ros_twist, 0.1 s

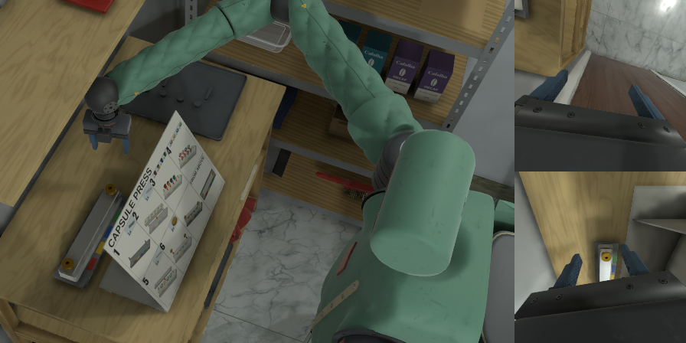R 788 -320 181, 0 1 -100, -98 -17 0, 70. L 887 231 209, 0 0 -100, 0 100 0, 110. Base. Camera 287 568 1635, 7 -54 -84, -96 -27 10

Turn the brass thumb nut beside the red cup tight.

right_twist: {linear: {x: 0.003, y: -0.016, z: 0.006}, angular: {x: 0.00, y: 0.01, z: -0.08}}
right_gripper: {position: 0.070}
left_twist: {linear: {x: 0.000, y: 0.000, z: 0.000}, angular: {x: 0.00, y: 0.00, z: 0.00}}
left_gripper: {position: 0.110}
cmd_vel: {linear: {x: 0.000, y: 0.000}, angular: {z: 0.00}}
